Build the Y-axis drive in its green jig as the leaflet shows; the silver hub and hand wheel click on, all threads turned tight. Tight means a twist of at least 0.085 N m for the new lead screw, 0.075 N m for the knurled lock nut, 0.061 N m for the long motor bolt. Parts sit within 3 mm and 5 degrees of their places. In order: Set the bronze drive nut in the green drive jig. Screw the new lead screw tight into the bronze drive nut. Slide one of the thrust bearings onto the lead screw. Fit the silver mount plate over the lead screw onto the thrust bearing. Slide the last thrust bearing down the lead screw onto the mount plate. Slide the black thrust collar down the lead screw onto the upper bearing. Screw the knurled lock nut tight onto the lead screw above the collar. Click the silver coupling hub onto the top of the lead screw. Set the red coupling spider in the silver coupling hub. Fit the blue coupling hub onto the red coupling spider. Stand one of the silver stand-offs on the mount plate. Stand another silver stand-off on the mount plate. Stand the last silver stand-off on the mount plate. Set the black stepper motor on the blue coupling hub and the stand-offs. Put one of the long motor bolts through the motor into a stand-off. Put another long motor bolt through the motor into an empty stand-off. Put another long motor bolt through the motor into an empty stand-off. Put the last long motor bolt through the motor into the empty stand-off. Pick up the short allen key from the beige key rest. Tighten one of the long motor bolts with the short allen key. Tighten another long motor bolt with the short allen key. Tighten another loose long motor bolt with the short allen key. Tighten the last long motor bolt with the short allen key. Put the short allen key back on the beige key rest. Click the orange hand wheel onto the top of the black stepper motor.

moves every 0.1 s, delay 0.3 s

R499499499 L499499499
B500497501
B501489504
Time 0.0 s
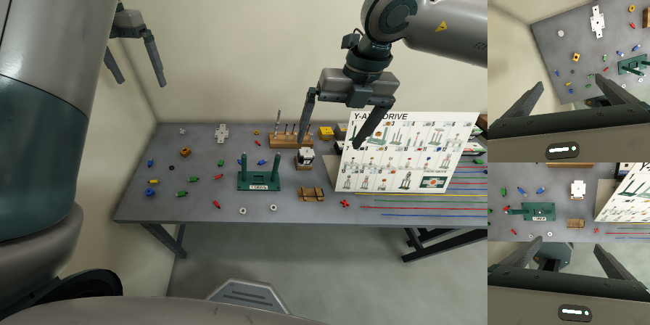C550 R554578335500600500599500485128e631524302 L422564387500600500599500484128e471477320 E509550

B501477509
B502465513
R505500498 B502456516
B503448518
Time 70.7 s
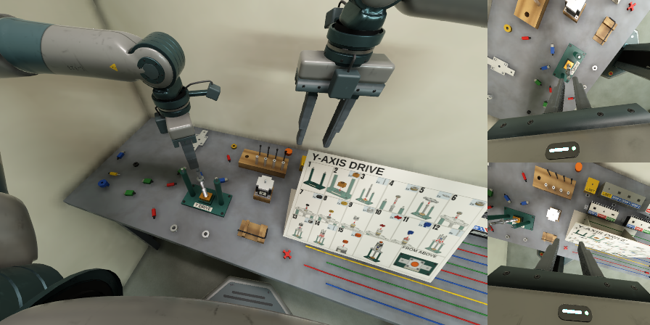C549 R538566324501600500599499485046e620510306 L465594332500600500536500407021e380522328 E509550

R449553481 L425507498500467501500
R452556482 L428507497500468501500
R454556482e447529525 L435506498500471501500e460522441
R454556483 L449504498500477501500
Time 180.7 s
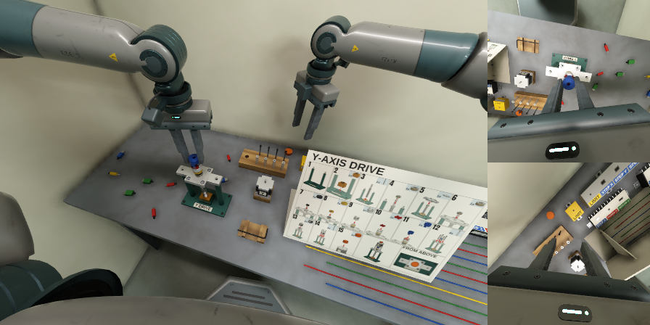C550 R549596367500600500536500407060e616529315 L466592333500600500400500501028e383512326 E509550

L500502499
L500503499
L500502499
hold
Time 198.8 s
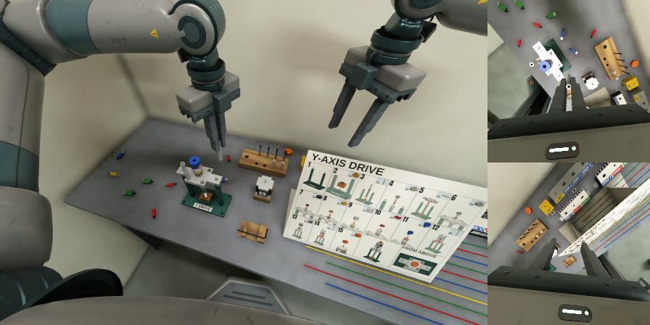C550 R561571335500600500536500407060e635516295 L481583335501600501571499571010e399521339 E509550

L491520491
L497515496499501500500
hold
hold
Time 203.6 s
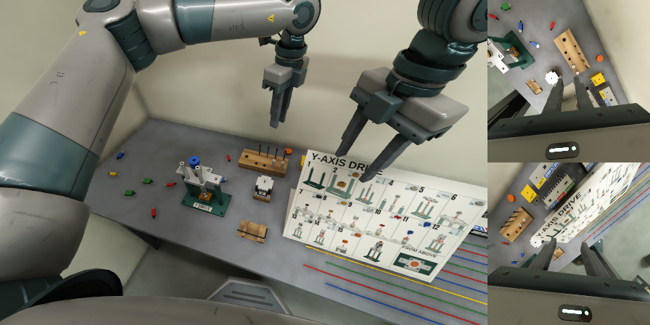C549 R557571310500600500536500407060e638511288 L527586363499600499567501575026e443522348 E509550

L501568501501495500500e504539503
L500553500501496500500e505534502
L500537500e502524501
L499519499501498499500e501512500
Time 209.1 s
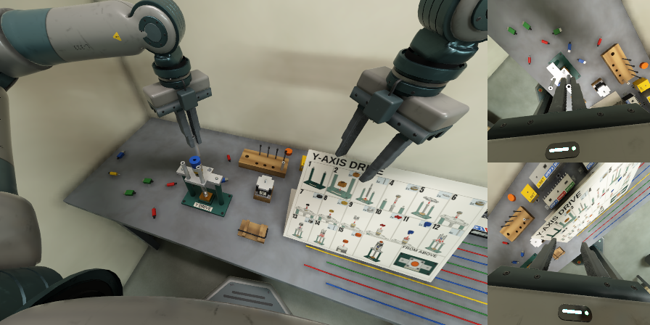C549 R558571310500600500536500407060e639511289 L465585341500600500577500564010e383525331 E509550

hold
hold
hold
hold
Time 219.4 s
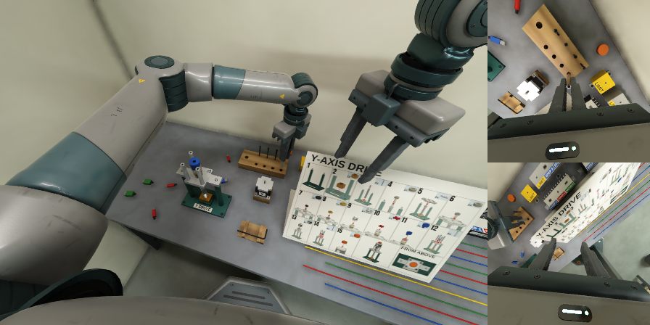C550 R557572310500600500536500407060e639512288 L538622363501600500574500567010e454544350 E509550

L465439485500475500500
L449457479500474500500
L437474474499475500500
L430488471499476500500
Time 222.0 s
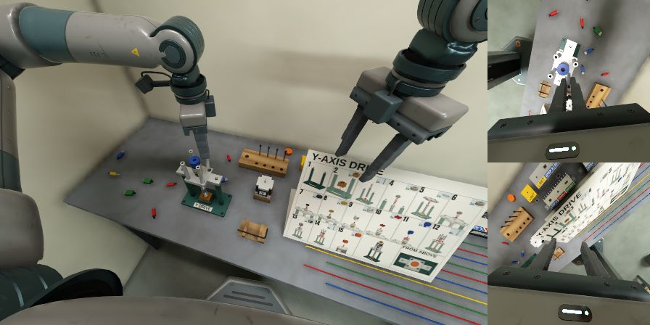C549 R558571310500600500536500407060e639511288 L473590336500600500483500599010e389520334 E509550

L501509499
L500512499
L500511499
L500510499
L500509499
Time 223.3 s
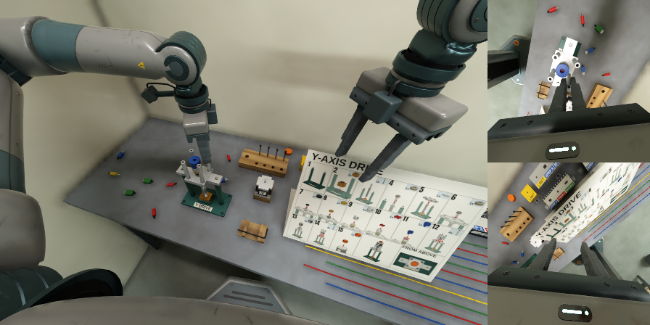C549 R558571310500600500536500407060e639511289 L474595337500600500483500599010e389524335 E509550

hold
hold
hold
hold
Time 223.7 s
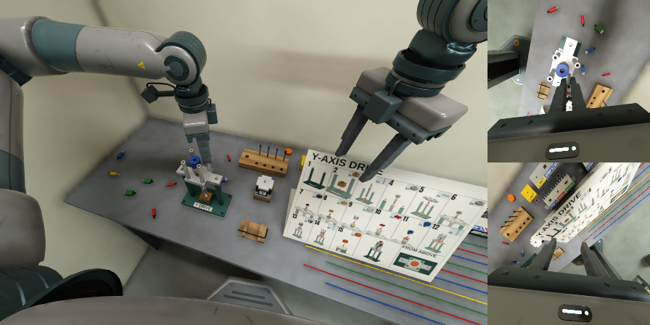C549 R558571310500600500536500407060e639511289 L474595337500600500483500599010e389524335 E509550

hold
hold
hold
hold
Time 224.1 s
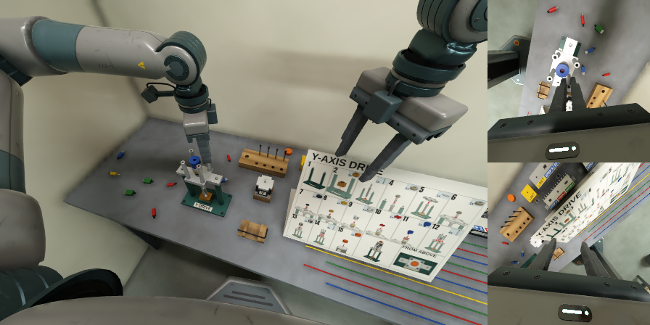C549 R558571310500600500536500407060e639511289 L474595337500600500483500599010e389524335 E509550

hold
L499501499
L499498499
L499495499
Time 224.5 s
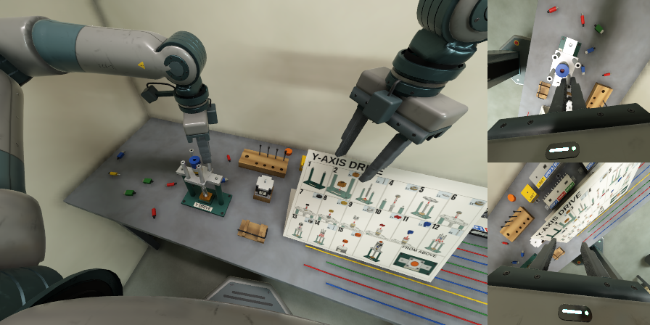C549 R558571310500600500536500407060e639511289 L474595337500600500483500599010e389524335 E509550

L500493499
hold
hold
hold
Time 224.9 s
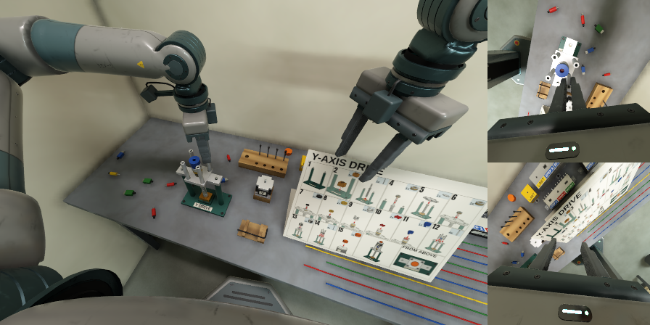C549 R558571310500600500536500407060e639511289 L474595336501600500483500599010e389524335 E509550

hold
hold
hold
hold
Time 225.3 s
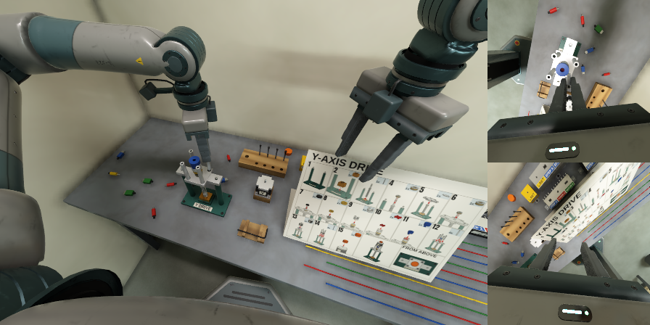C549 R558571310500600500536500407060e639511289 L474593336500600500483500599010e389523334 E509550

hold
hold
L499499499
hold
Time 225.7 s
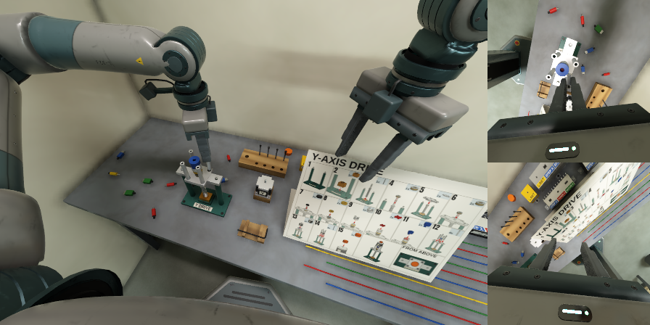C549 R558571310500600500536500407060e639511288 L474593336500600500483500599010e389523334 E509550

hold
L500499499
hold
hold
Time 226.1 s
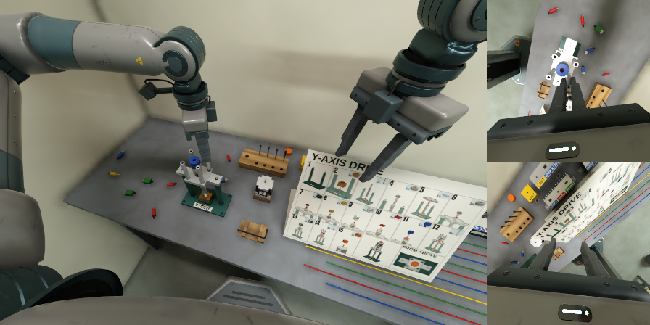C549 R558571310500600500536500407060e639511288 L474593336500600500483500599010e389523334 E509550

L499501499
L499504499500500501500
L499507498
L499508498
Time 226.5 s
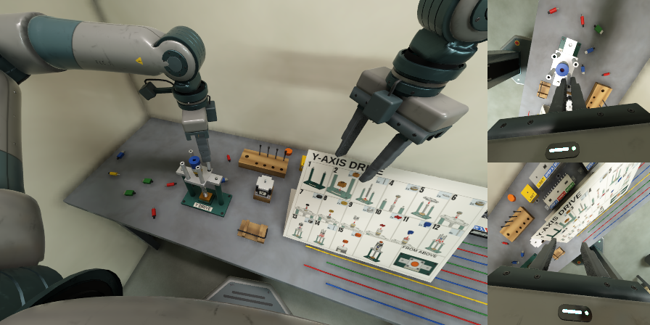C549 R558571310500600500536500407060e639511288 L474593336500600500483500599010e389523334 E509550

hold
L500502499
hold
hold
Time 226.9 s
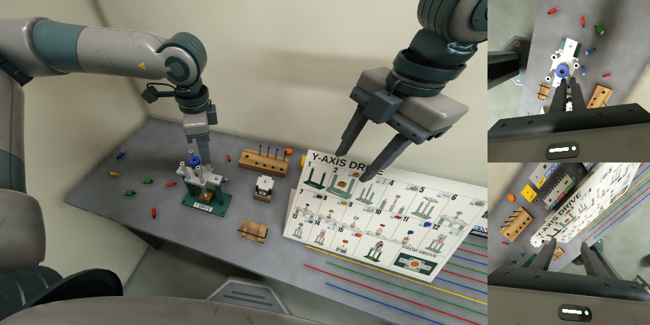C549 R558571310500600500536500407060e639511288 L474595336500600500483500599010e389524335 E509550

R493499504500502500515 L500499499500500500511
R485500510500505500500 L500498499
R470505521500510500500 L500492499
R457512530500515500500 L499485500
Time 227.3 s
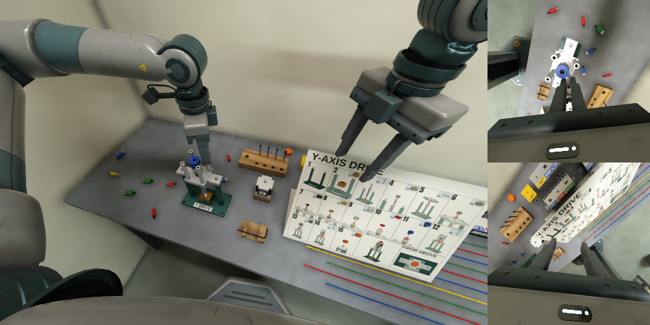C549 R557571310500600500536500407061e639511288 L474596336500600500483500599010e389524335 E509550

R449525536500519500500e453501544 L498472502e500482496
R449538536500521500500e452508544 L497463506500500500539
R454550532501521500500 L494462518
R459558529501521500500 L490468532
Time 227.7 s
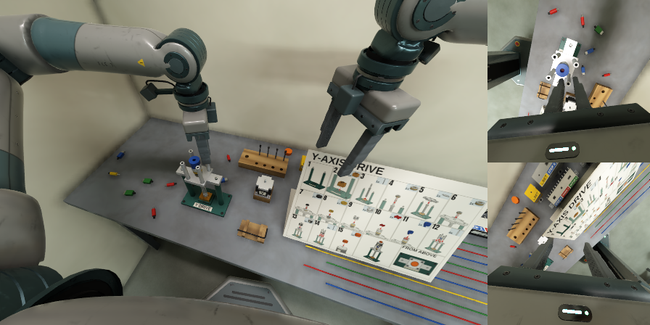C549 R547573318500600500524500403075e631510297 L474593336499600500483500599021e389523335 E509550

R462563527501521501500 L486475547
R464565526501521501500 L483479557
R468565523501520501500e466537527 L481481562e500501501
R472561519501518500500 L480482563501500500500e504500503
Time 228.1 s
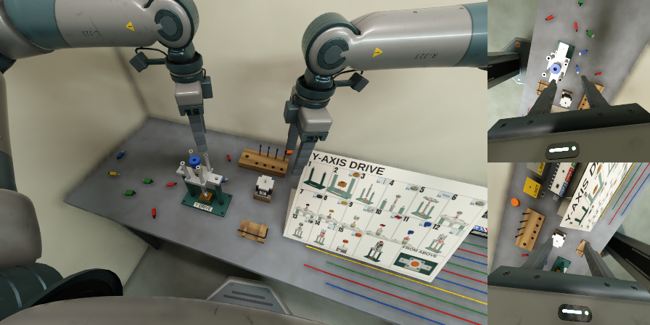C549 R531590330501600499499499400075e615514312 L471581344500600500483500599060e388517332 E509550

R482549512502514501500 L481483560e507499504
R491535506502510501500 L483485555e510500506
R498520501 L488488542e511500506
L493491529e509500505
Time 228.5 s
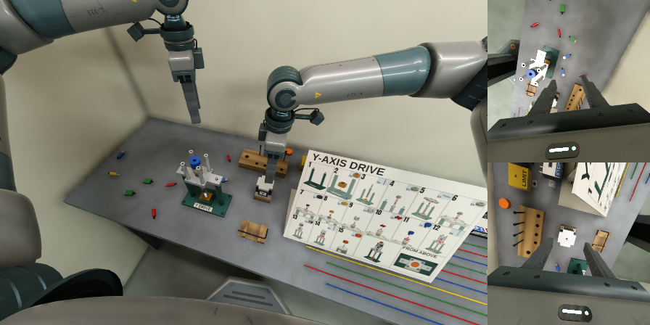C550 R520613337501600499476499403075e603527321 L465575365500600499483501599060e388518331 E509550

L497495515
L499497506501500500500
R500499499
hold
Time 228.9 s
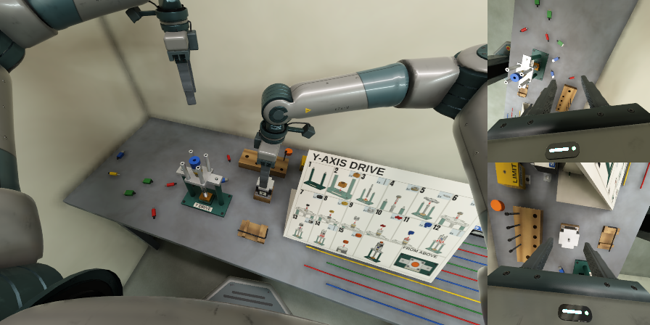C550 R519620338500600500469500405075e600532323 L461571379500600499483501599060e390517333 E509550

hold
hold
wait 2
R502499499 L501499498
hold
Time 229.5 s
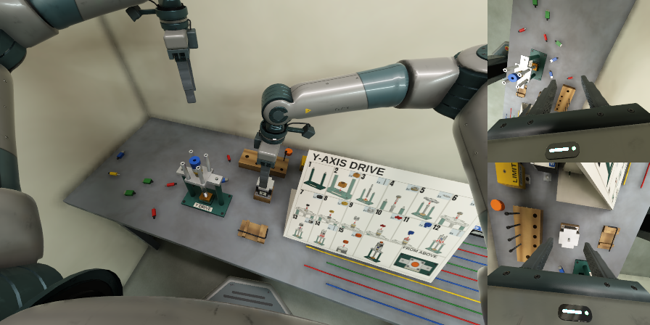C550 R519620339500600500469500405075e600532323 L460571381500600500483500599060e391517333 E509550

L502499498
hold
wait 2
R501506498
R501514498
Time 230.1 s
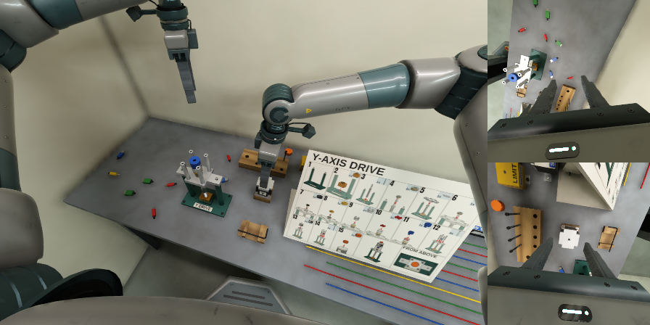C550 R519620339500600500469500405075e601532323 L461571381500600500483500599060e391517333 E509550

R501522498
R501525499
R501527498
R501527499
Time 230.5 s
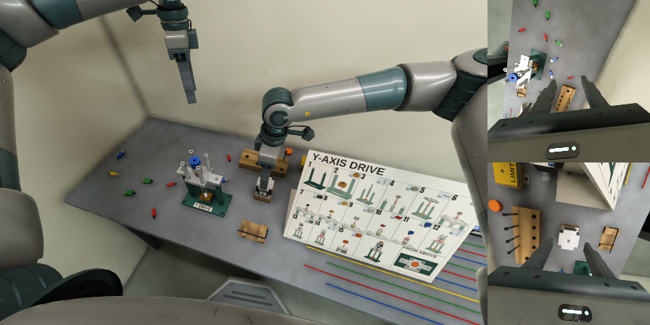C550 R519623338500600500469500405075e601534324 L461571381500600500483500599060e391517333 E509550

R501524499
R501521499
R501513499
hold
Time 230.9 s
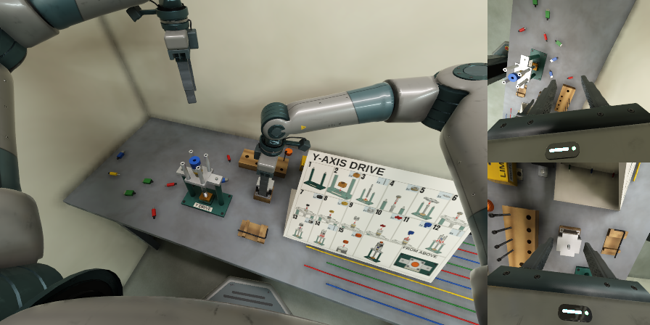C550 R519631338500600500469500405075e600540324 L461571381500600500483500599060e391517333 E509550

hold
hold
R500499499500500500460
R500499499500500500460
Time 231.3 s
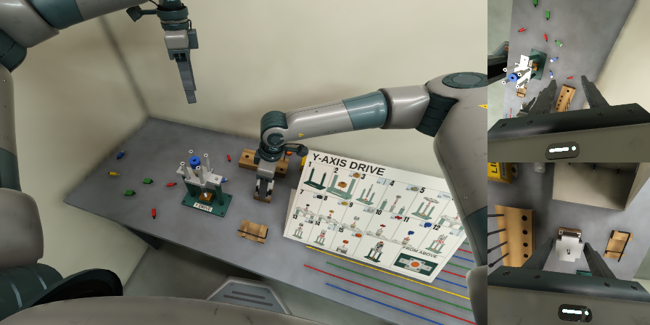C550 R519637338500600500469500405075e600544325 L461571381500600500483500599060e391517333 E509550

R500499499500500500460
R500499499500500500490
R500499499500500500490
R500499499500500500490
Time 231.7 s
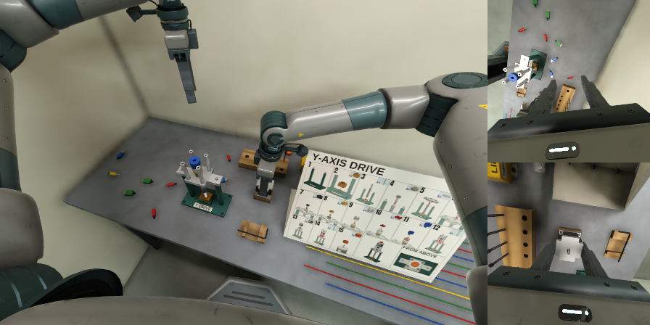C550 R519637338500600500469500405056e600544325 L461571381500600500483500599060e391517333 E509550

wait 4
R500490499
R500479499
R496458499
R491441498e494463499
R480429496e486455500
R469426494e475454502
R462426494e466457503
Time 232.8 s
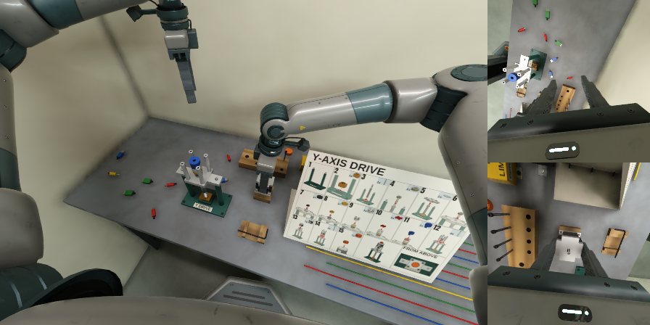C550 R519629338500600500469500405056e600541324 L461571380500600500483500599060e391517333 E509550

R459428494e464459502
R459428494e462460500
R459429493e461459497
R457430493e459460495
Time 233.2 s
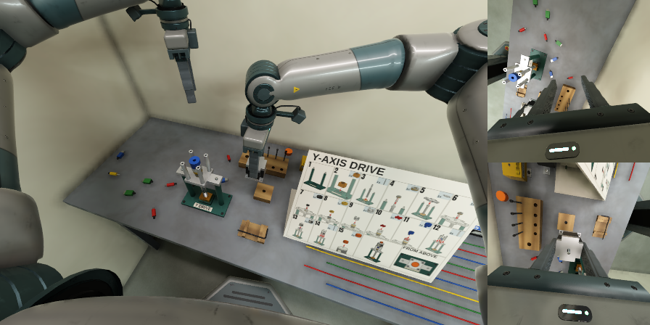C550 R508604337500600500469500405056e593525325 L461571380500600500483500599060e391517333 E509550

R453435492e454465495
R444449492e445473496
R437466491e437482497
R439487491
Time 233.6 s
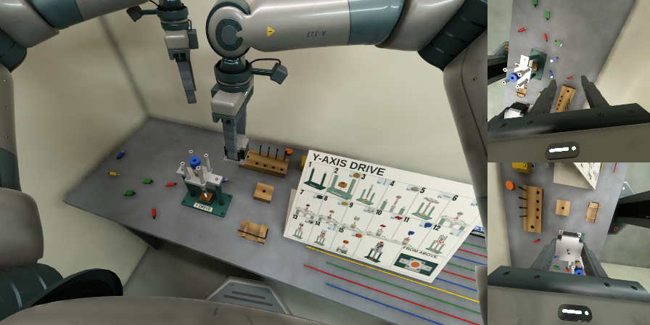C550 R496584336500600500469500405056e579511324 L461571380500600500483500599060e391517333 E509550

R448502492
R467514495
R485518497
R497514498
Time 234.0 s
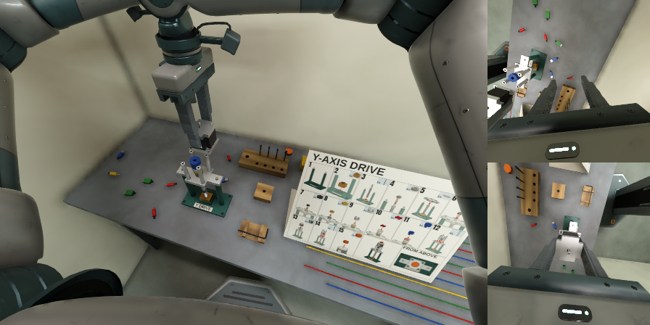C550 R473571333501600499469500405056e560503323 L461571381500600500483500599060e391517333 E509550

hold
hold
hold
R500501499
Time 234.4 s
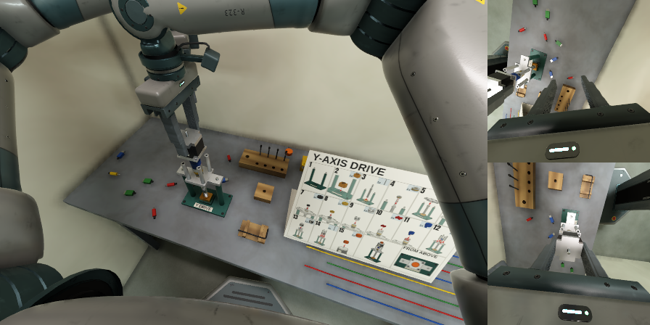C550 R467577332500600500469500405056e551506324 L461571381500600500483500599060e392517333 E509550

R500505499
R501507499
R501508498
R501508498
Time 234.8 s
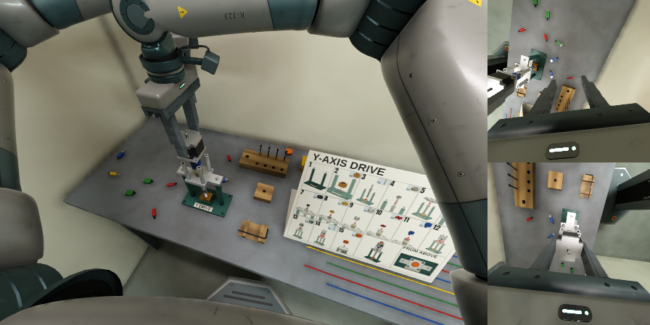C550 R466578332500600500469500405056e551506324 L461571381500600500483500599060e391517333 E509550

R501509498
hold
R501501498
hold
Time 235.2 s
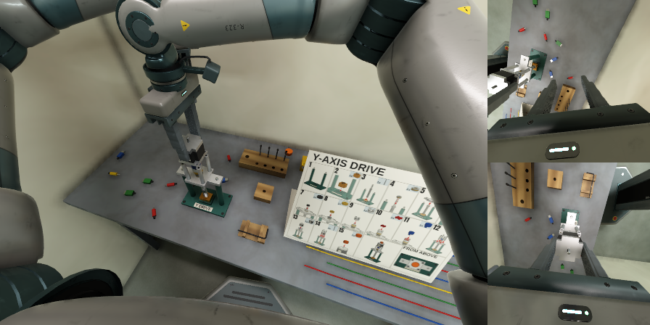C550 R466582332500600500469500405056e551508325 L461571381500600500483500599060e391517333 E509550

hold
hold
hold
R501497499
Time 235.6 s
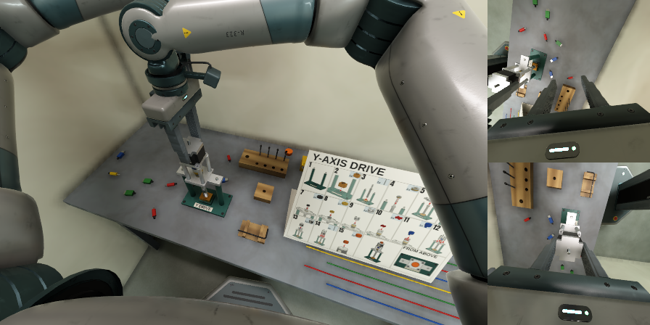C550 R466583332500600500469500405056e551509325 L461571381500600500483500599060e391517333 E509550

R501499499500500500514 L500498499
L495498499
R501498498 L487499500
R501493498 L474499503
R500483499 L460499505
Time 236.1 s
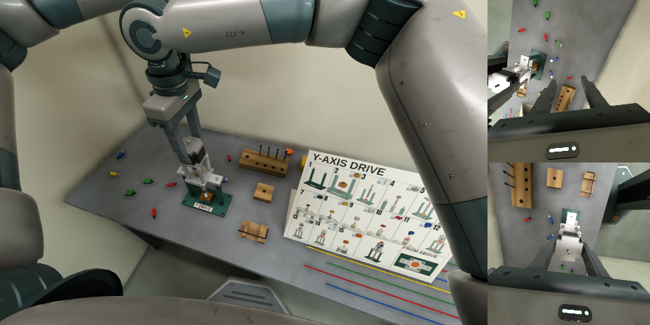C550 R466583332500600500469500405062e551510325 L461571381500600500483500599060e391517333 E509550

R501467500 L448499507
R502456501 L442499508
R510457506 L442499508e473506482
R519466516500500500460 L447498507
